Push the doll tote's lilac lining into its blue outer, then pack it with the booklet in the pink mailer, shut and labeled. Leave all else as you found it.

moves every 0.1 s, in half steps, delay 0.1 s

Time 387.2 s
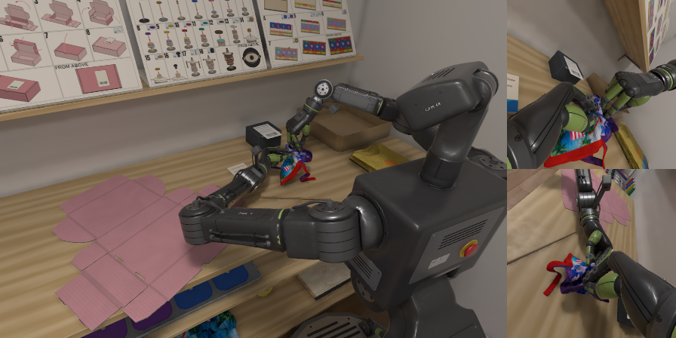C535 R545649502513599504406514468000t515541625i524548625m506551627r490543556l478542551e629608481 L535655496593507536536500407000t515459624i524449625m506450624r490457556l478458551e471637388

R502454499498502510500 L502490499
R502454499498502510500 L502488499
R502454499498502510500 L502490499
R500456497496502508500 L502492499
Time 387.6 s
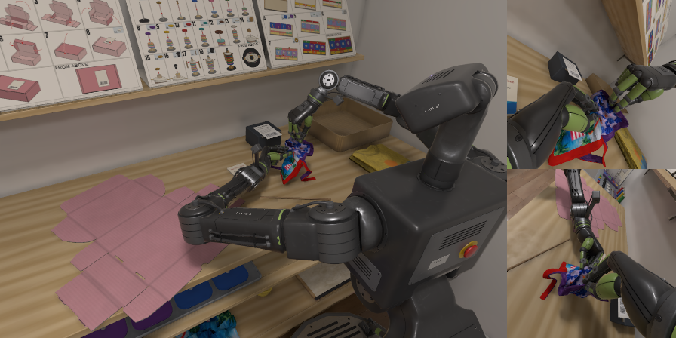C535 R545641502507600503405507469000t515541625i524548625m506551627r490543556l478542551e631606481 L535653496593507536536500407000t515459624i524449625m506450624r490457556l478458551e471636388

R499460496496502508500 L503492497
R491468492498500507500
R482478491498500504500 L502494499
R473488486
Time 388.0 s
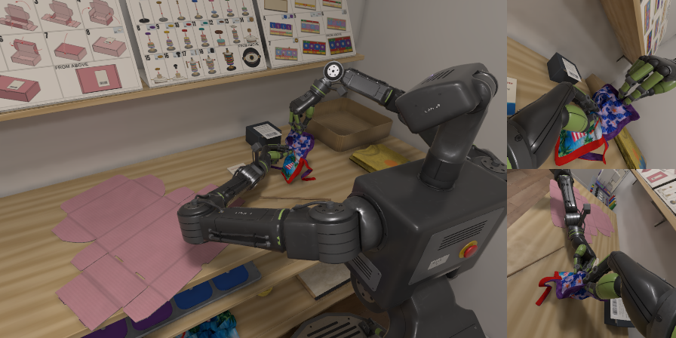C535 R544633501501600501405501470000t515541625i524548625m506551627r490543556l478542551e631603481 L535652496593507536536500407000t515459624i524449625m506450624r490457556l478458551e470636388

R469494485
R467496483e474490493
R470498483
R472504485
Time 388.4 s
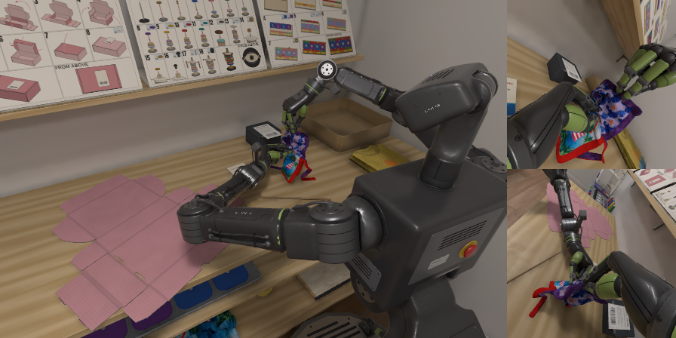C535 R537631499501600500405501470000t515541625i524548625m506551627r490543556l478542551e625602480 L535652496593507536536500407000t515459624i524449625m506450624r490457556l478458551e470635388

R477512488
R480516488
R481520490
R481522490500500503500
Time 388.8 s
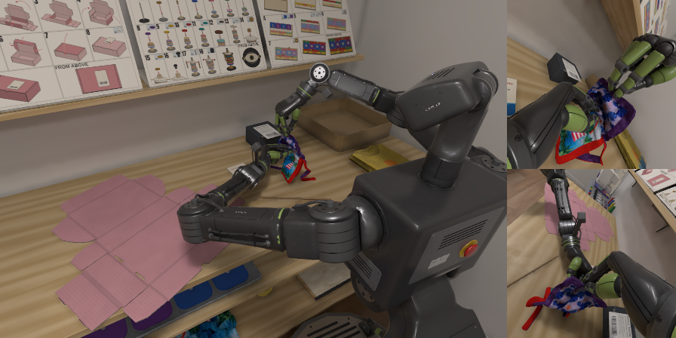C535 R530634496501600500405501470000t515541625i524548625m506551627r490543556l478542551e619603479 L535652496593507536536500407000t515459624i524449625m506450624r490457556l478458551e471635388

R481522490
R484522490
R484518490
R489512493
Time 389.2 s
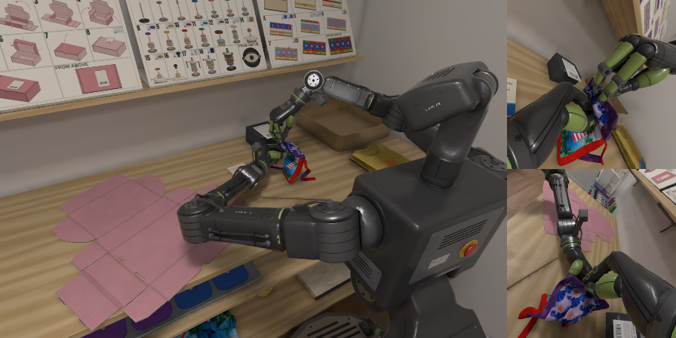C535 R526640494500600500405500470000t515541625i524548625m506551627r490543556l478542551e617606478 L535652496593507536536500407000t515459624i524449625m506450624r490457556l478458551e471635388

R495508494
hold
hold
hold
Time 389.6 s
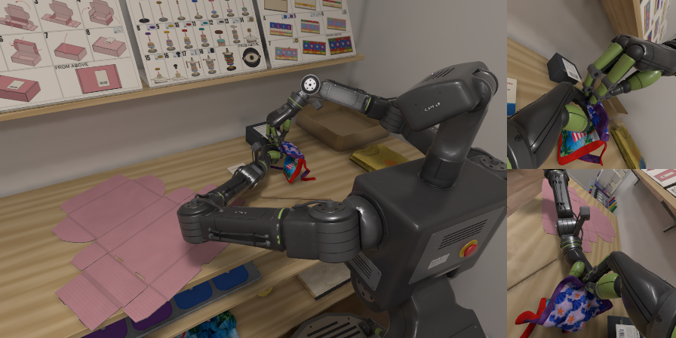C535 R524642493500600500405500470000t515541625i524548625m506551627r490543556l478542551e616607478 L535652496593507536536500407000t515459624i524449625m506450624r490457556l478458551e471635388

R502498499
hold
L506498500
hold
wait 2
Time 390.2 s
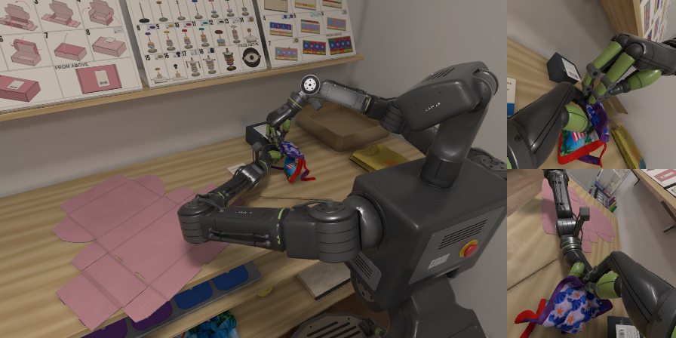C535 R524642493500600500405500470000t515541625i524548625m506551627r490543556l478542551e616607478 L535652496593507536536500407000t515459624i524449625m506450624r490457556l478458551e471636388

hold
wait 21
R506498500 L506498500
R511500504 L511500501
R518502506 L517502504
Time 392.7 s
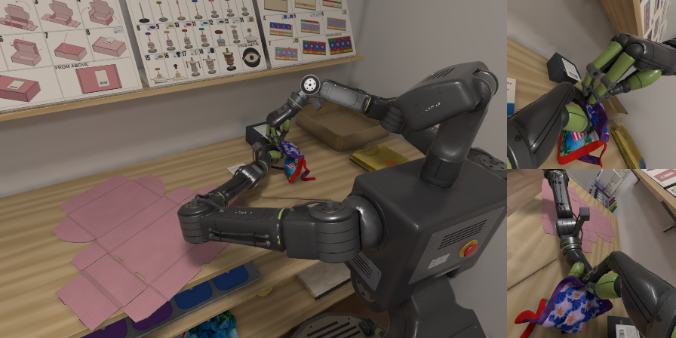C535 R524642493500600500405500470000t515541625i524548625m506551627r490543556l478542551e616607478 L536652496593507536536500407000t515459624i524449625m506450624r490457556l478458551e471636388

R524504506 L524504506
R526506507 L525506508
R524506506 L524508506
R517508504e511500504 L517506504500500503500
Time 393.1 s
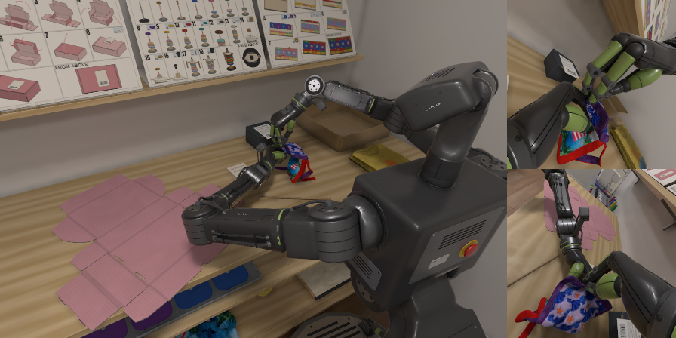C535 R529643495499600500405499470000t515541625i524548625m506551627r490543556l478542551e621608480 L540653498593507536536500407000t515459624i524449625m506450624r490457556l478458551e474640391

R508510501 L510508502
R502508499 L500508500500500503500
R495508497 L493510495498500504500
R489508493 L489510493498498504500
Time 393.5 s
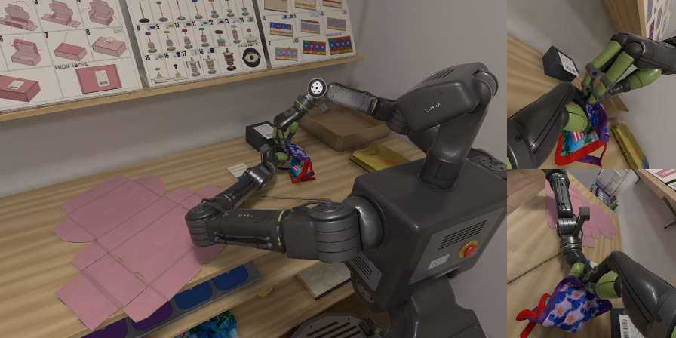C535 R530645495499600500405499470000t515541625i524548625m506551627r490543556l478542551e622609480 L542656498593509536536500407000t515459624i524449625m506450624r490457556l478458551e474641391

R485508492 L485508492498500504500
R481506490 L482506491500500503500
R481504490 L479504491500500503500
R481504490 L480506488
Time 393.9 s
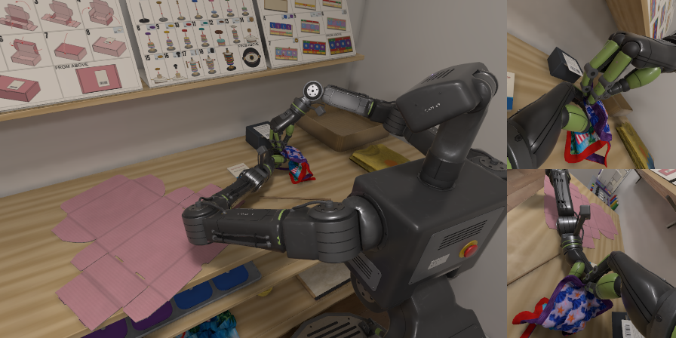C535 R527647494500600500405500470000t515541625i524548625m506551627r490543556l478542551e619610479 L538658497593511536536500407000t515459624i524449625m506450624r490457556l478458551e473639390

R478504490 L478504490500500503500
R479504491 L481504490
R482502491 L482504491500500503500
R489500493 L489502493
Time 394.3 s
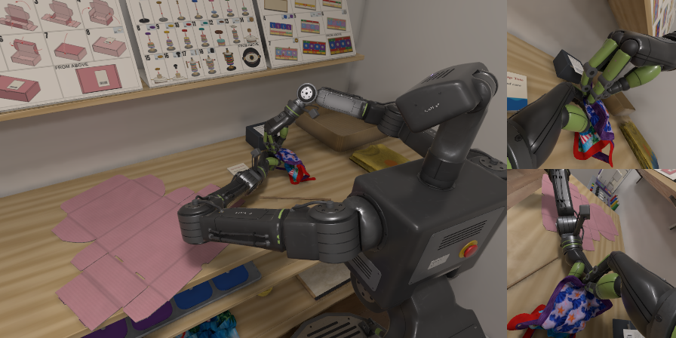C535 R521649492500600500405500470000t515541625i524548625m506551627r490543556l478542551e613610477 L532660495592513536536500407000t515459624i524449625m506450624r490457556l478458551e470635387

R493500495 L495500497
L499500498
hold
hold
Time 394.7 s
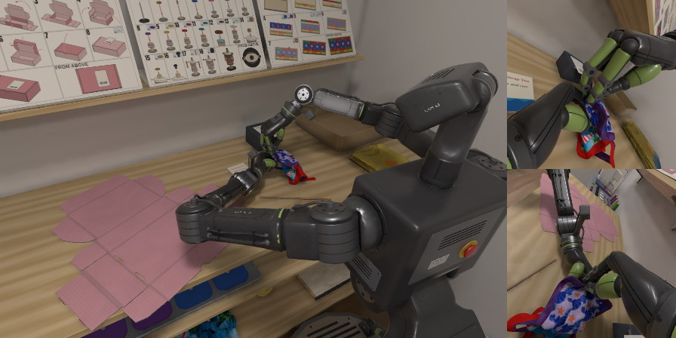C535 R519649491500600500405500470000t515541625i524548625m506551627r490543556l478542551e612610477 L531660494592514536536501407000t515459624i524449625m506450624r490457556l478458551e470634387

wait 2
R506498500500500497500
R510498502502500496500
R515500503502500496500
R519500505502500496500
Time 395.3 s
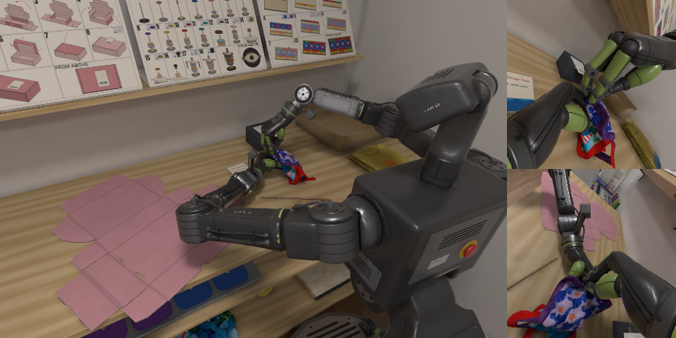C535 R521649492502600501405502470000t515541625i524548625m506551627r490543556l478542551e612610477 L531660494592514536536501407000t515459624i524449625m506450624r490457556l478458551e470634387

R521500506502500493500
R519500507502500493500
R519502507502500493500
R519502507502500493500
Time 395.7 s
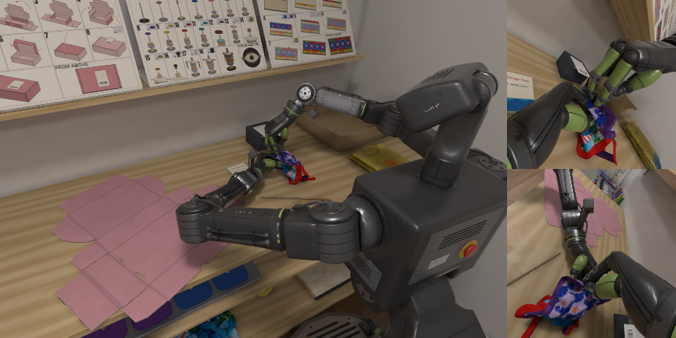C535 R525650493506600502405507470000t515541625i524548625m506551627r490543556l478542551e614609477 L531660494592514536536501407000t515459624i524449625m506450624r490457556l478458551e470634387

R521500506502500493500
R521500506502500493500e501488502
R517500504503500495500
R512498505502500496500
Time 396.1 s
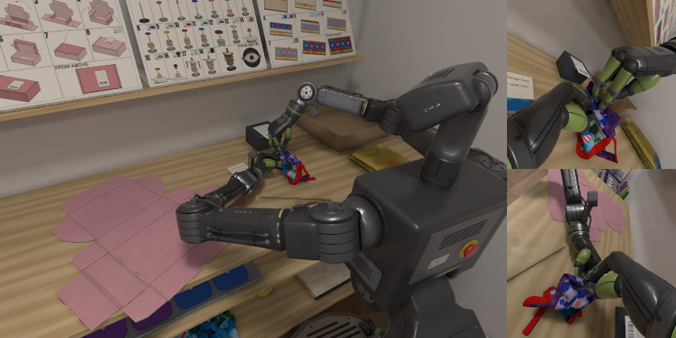C535 R529651495512599504405512471000t515541625i524548625m506551627r490543556l478542551e615608478 L531660494592514536536501407000t515459624i524449625m506450624r490457556l478458551e470634387

R507500502 L502498499
hold
R503498497
hold
hold
